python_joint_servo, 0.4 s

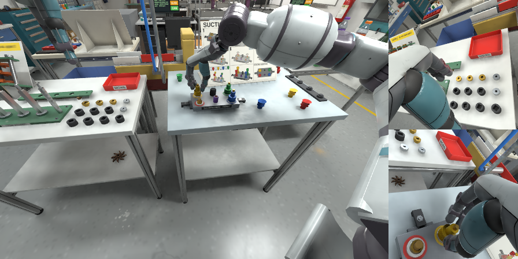R joints 117 83 -72 119 77 -66 26, 673 -417 78, 0 -2 -100, 98 20 -1, 22, tips 21 37 153, 34 79 155, 9 79 154. L joints 138 24 -74 99 68 -98 70, 768 -45 265, 0 0 -100, -100 0 0, 119, tips 22 14 152, 30 -130 154, 6 -130 154. Torso joints 288. Base. Camera 239 -51 379, 55 -44 -71, -62 -78 0
right.servo_j([2.047, 1.449, -1.258, 2.069, 1.353, -1.147, 0.453])
right.gripper.move(0.022)
right.move_thumb(0.021, 0.037, 0.153)
right.move_index(0.034, 0.079, 0.155)
right.move_middle(0.009, 0.079, 0.154)
left.servo_j([2.404, 0.424, -1.290, 1.726, 1.190, -1.712, 1.218])
left.gripper.move(0.119)
left.move_thumb(0.022, 0.014, 0.152)
left.move_index(0.030, -0.130, 0.154)
left.move_middle(0.006, -0.130, 0.154)
torso.move(0.288)
base.move(0.000, 0.000, 0.000)

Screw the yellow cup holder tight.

right.servo_j([2.063, 1.404, -1.277, 1.859, 1.869, -1.151, -0.463])
right.move_index(0.034, 0.080, 0.155)
left.servo_j([2.406, 0.423, -1.289, 1.724, 1.191, -1.714, 1.216])
torso.move(0.286)
